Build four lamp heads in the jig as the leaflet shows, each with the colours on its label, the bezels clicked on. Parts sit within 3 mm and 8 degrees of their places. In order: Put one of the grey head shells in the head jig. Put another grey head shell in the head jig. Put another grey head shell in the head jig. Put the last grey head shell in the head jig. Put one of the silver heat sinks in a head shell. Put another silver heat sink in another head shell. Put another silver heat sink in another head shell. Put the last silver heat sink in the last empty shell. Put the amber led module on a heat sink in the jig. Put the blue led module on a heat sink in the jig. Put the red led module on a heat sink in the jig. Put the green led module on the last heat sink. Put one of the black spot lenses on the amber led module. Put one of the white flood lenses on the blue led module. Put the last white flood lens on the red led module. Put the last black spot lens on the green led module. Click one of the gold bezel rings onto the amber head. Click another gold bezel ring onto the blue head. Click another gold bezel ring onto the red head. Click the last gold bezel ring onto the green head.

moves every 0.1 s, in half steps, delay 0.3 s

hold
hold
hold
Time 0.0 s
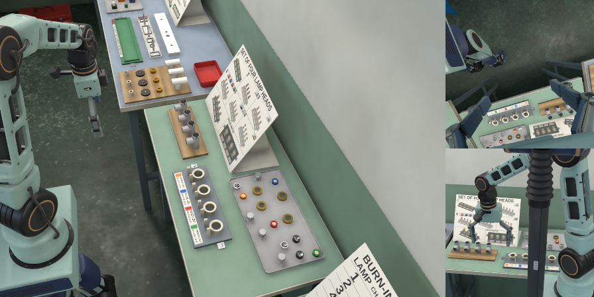C547 R417713479500600501476499597138e406603402

Re509500498
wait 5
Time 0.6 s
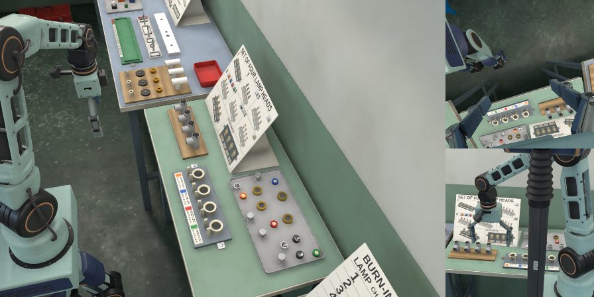C547 R418713479500600501476499597138e407603402

hold
B505504500
B513511500
B522520500
B529526501
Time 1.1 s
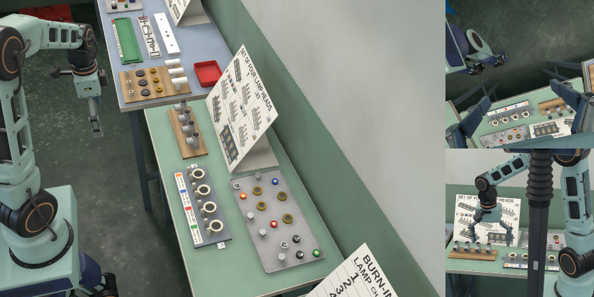C547 R417713479500600501476499597138e407603402

B533529501
B533529501
B529526500
B523520500
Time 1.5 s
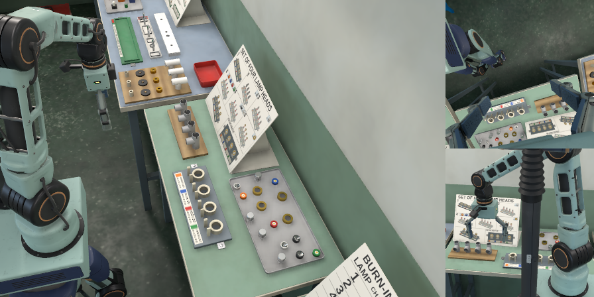C547 R424713488500600501475499597138e413603411

B514512500
hold
hold
hold
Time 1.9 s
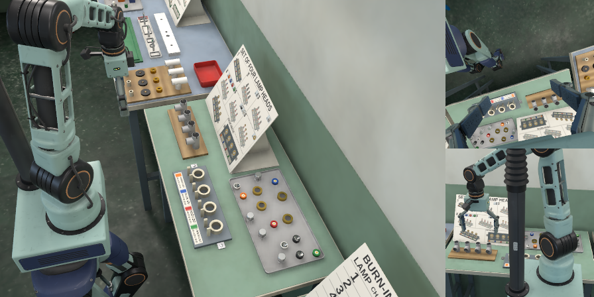C547 R433713503500600501475499597138e423603426

hold
hold
hold
R511510505500500500460
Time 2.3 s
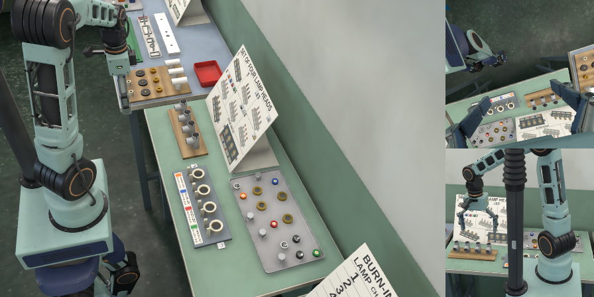C547 R434713504500600501475499597138e424603427

R524522510500500500460
R545540518500498500460
R562554524500498500460
R571562529500498500460
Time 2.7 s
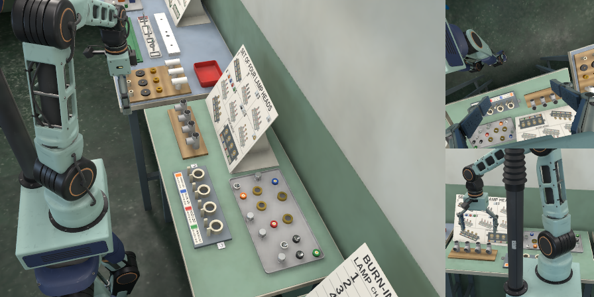C547 R435713504500600501475499597138e424603428

R573564529500498500460
R573564529500498500460
R575566530502496499469
R572566531502496499500
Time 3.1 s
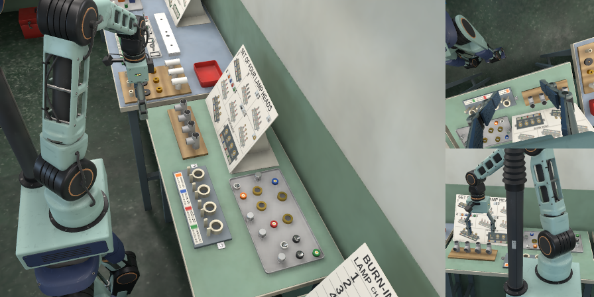C547 R447724509500600500474500597093e433607438

R573564529
R575564530501498498500
R575566530501496498500
R571564529
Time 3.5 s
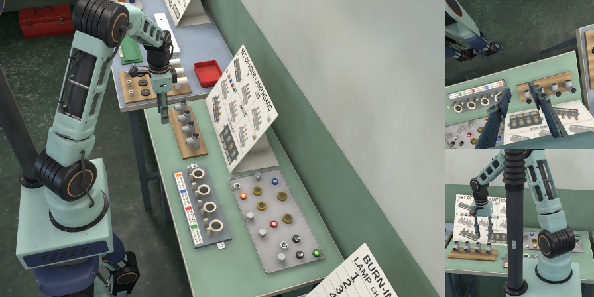C547 R463738516500600500472500596048e445615450

R569562528
R552554522
R535548515
R518536509502498499500
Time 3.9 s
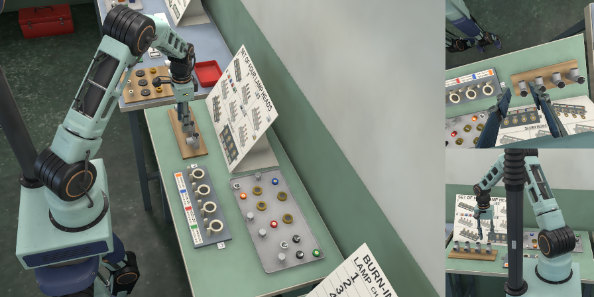C547 R480753522500600499470501595048e456628460

R506524502
R500512500
R500506500
hold
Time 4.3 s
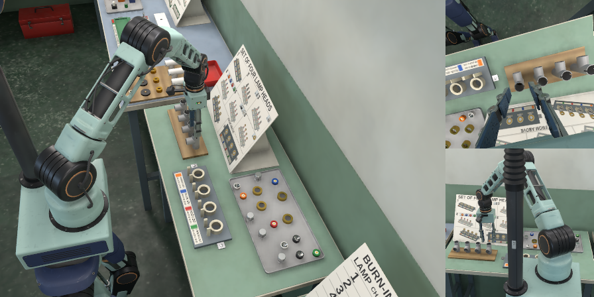C547 R488764526500600500469500595048e463637466

hold
hold
R501514498500502500500
R501528496
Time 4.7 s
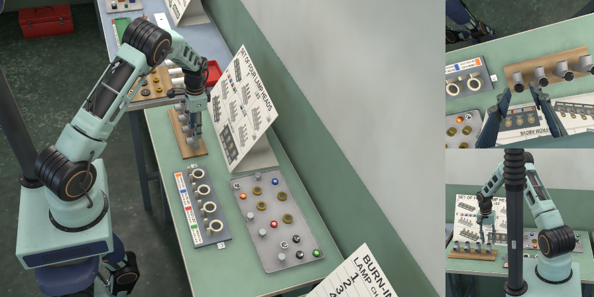C547 R488765526500600500469500595048e463638466

R501532498500502500500
R500526500500502500500
R500516500
R500510500
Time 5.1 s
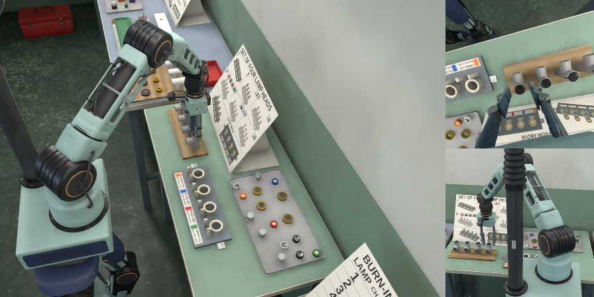C547 R489770525500600500470500595048e464640467

hold
hold
R500498500500500500468
hold
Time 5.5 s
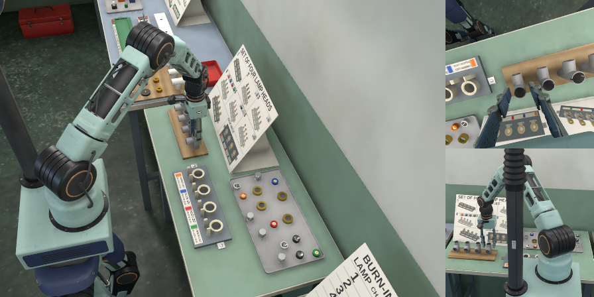C547 R489773525500600500471500596048e464642468

R500500500
hold
hold
hold
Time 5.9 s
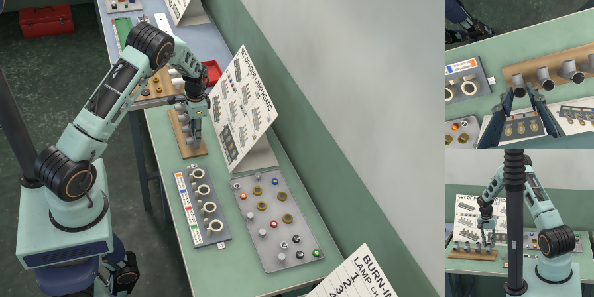C547 R489772525500600500471500596029e464642468

hold
hold
R500490500
R500478500
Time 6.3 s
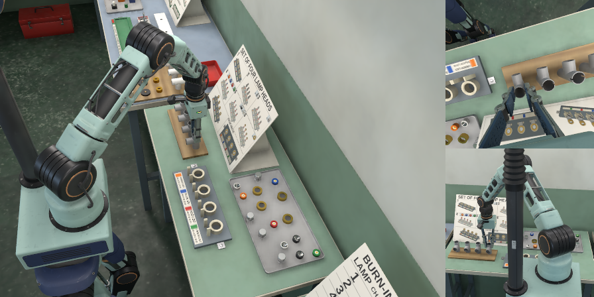C547 R489772525500600500471500596025e464642468

R500466500
R501460496
R506456477
R513458452
R518468424
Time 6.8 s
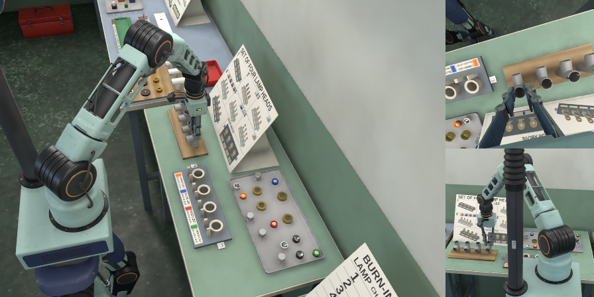C547 R489768525500600500471500596025e463639467

R520480406
R523488396
R525492397
R525496397
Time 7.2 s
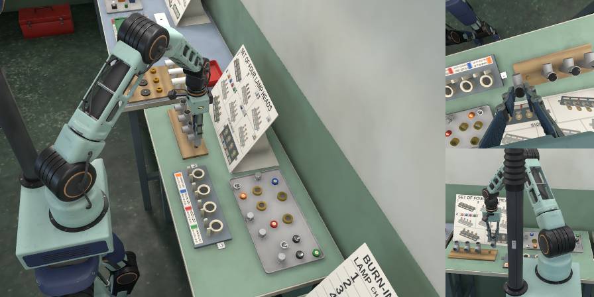C547 R491760515501600501471500596025e462630458

R525498395
R523498394e512480439
R523498396e510482438
R525500397499500502500e506484444
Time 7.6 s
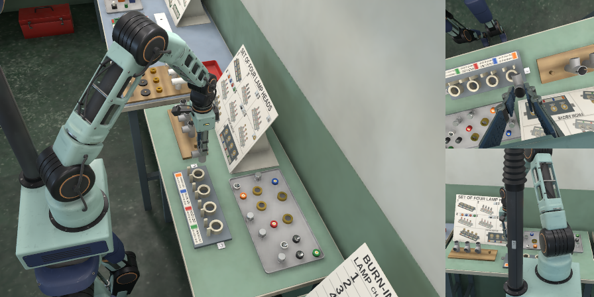C547 R496758493500600501471500596025e463622445

R525500397
R524500399
R523498396
R523500396
